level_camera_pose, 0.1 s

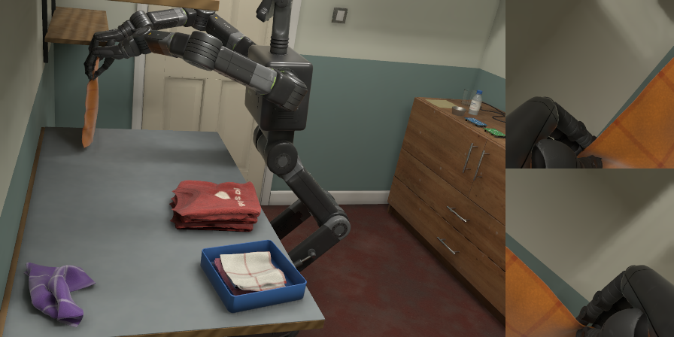R -528 505 2003, -34 93 -16, -85 -37 -38, 0, tips 15 42 125, 23 51 126, 3 49 126, -12 47 121, -28 49 109. L -478 506 1779, -38 92 -12, 93 38 -4, 0, tips 14 -44 125, 23 -54 127, 4 -51 126, -12 -47 121, -27 -49 109. Base. Camera 784, 5 40 92, 99 -13 0
R368626751466593484415463462000t500500500i500500500m500500500r500500500l500500500 L381627695462592488593538496000t500500500i500500500m500500500r500500500l500500500 B500500500

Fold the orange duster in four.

R370629754466593484415463462000t503523491i497487494m501493496l500501500 L382630698462592489592538495000t502480491i497515494m501507496
